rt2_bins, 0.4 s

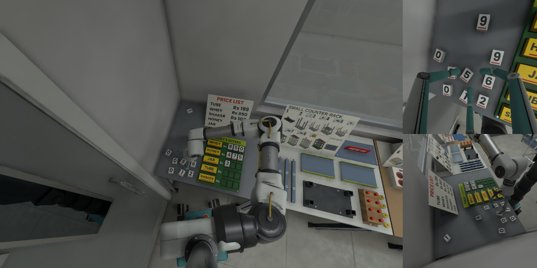R 430 44 60, 18 23 -96, -59 -76 -29, 56, tips 0 -35 200, 30 17 199, -29 17 199. Base. Camera 44 -14 1154, 45 -5 -89, -12 -99 0

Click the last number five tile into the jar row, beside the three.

0 132 141 115 132 125 122 173 128 128 128 128 128 128 128 128 128 128 128 128
